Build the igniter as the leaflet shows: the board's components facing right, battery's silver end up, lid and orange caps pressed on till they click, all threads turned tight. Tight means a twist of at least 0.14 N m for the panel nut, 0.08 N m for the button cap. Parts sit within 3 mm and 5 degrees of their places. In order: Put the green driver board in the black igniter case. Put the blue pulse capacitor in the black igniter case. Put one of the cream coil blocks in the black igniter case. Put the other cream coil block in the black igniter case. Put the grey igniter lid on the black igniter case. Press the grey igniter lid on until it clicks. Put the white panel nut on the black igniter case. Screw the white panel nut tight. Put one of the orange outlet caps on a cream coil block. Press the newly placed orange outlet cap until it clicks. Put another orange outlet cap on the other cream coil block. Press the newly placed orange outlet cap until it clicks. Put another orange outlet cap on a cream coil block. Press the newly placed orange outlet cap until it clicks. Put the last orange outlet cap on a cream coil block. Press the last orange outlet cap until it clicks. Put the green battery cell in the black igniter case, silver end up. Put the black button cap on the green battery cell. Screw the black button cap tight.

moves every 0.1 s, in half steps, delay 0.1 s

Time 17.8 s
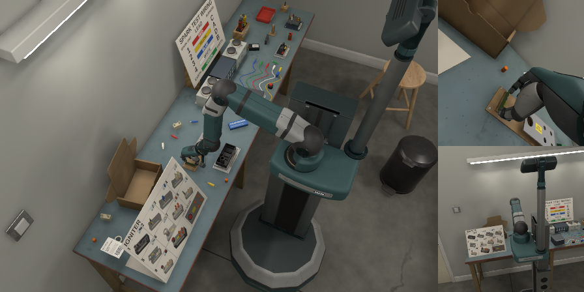C555 R462897499501600502409500541023t514520624i515573625m506544571e502757484

Rt502508499i501491499m500500497
Rt502507499i501492499m500500497
R500500496m500500497
Rt501503500i501497500m500500499
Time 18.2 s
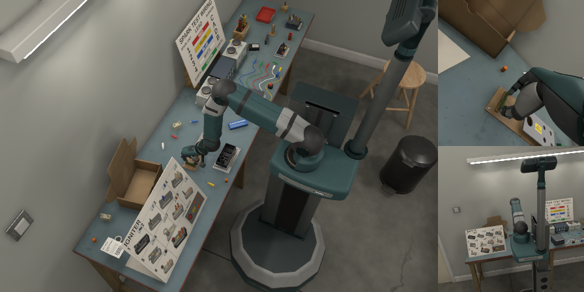C555 R462897499501600502409500541017t514524624i515569625m506544567e502757484

Rt500499500i500501500m500500502
Rt500497500i500503500m500500502
Rt500495500i500504500
Rt501488500i500512500m500500502
Rt502485500i501515500m500499503
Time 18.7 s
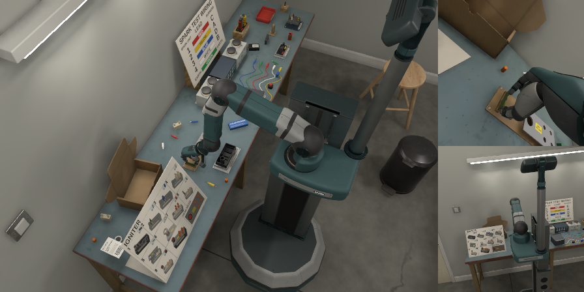C555 R462897499501600502409500541022t513521624i515572625m506544568e502757484

Ri501515500m500500505
R498500501t501495500i500506500
Ri500499500
R500500500m500500501
